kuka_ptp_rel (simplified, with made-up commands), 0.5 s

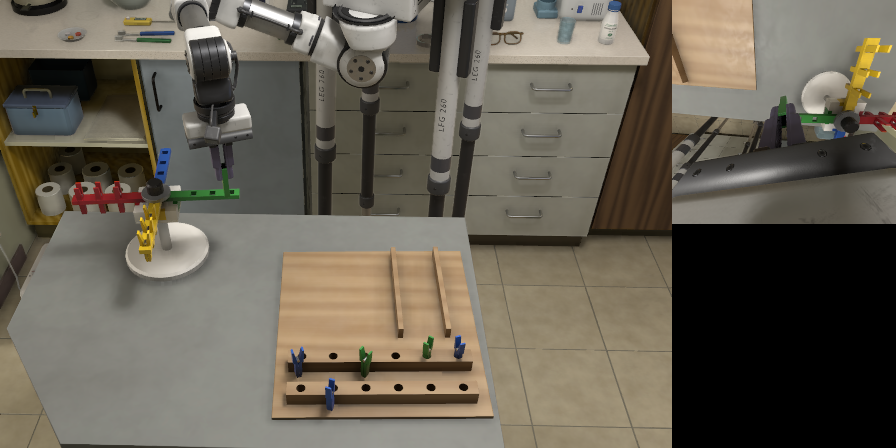R joints 71 111 -77 110 -66 93 -1, 667 -83 256, 0 1 -100, 69 -72 -1, 8. Torso joints 676. Base. Camera 1532 569 1030, -69 -34 -64, -44 90 0

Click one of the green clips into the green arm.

PTP_REL {A1 10.61, A2 -1.86, A3 -1.32, A4 -0.44, A5 -2.46, A6 -0.27, A7 0.54}
GRIP(5.4)
